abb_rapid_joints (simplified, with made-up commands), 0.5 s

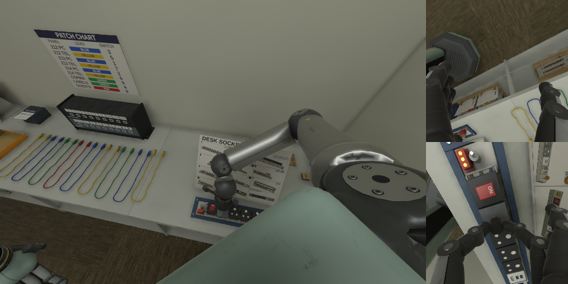R joints 58 46 -102 119 -71 -39 -146, 316 -206 86, 3 -5 -100, 60 -80 6, 15, tips 0 -18 144, 23 78 145, 0 14 146, -23 87 141. L joints 100 71 -124 117 -66 -7 -32, 401 382 210, -1 -1 -100, 96 26 -1, 126, tips 0 76 145, 23 -74 147, 0 -74 147, -23 -74 147. Torso joints 916. Base. Head -30 50. Camera 121 -38 838, 56 -32 -77, -50 -87 0
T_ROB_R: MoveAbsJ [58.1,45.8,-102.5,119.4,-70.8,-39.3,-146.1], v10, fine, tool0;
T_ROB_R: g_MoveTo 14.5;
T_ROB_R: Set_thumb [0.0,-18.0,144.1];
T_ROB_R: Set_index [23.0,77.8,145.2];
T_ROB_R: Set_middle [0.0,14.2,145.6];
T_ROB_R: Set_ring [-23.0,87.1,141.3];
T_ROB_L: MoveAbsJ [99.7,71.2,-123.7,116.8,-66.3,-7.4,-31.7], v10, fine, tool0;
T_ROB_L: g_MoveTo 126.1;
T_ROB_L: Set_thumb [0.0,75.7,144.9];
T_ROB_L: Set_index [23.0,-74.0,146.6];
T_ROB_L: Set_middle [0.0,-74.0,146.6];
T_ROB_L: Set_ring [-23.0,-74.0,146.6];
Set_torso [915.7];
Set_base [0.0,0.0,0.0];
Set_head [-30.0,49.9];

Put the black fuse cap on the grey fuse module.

T_ROB_R: MoveAbsJ [57.4,45.1,-103.1,117.6,-69.5,-39.7,-150.3], v30, fine, tool0;
T_ROB_R: g_MoveTo 0.6;
T_ROB_R: Set_thumb [0.0,1.0,136.1];
T_ROB_R: Set_index [23.0,77.7,145.2];
T_ROB_R: Set_middle [0.0,-14.7,130.5];
T_ROB_R: Set_ring [-23.0,88.3,140.8];
T_ROB_L: Set_index [23.0,-74.1,146.5];
T_ROB_L: Set_middle [0.0,-74.1,146.5];
T_ROB_L: Set_ring [-23.0,-74.1,146.5];
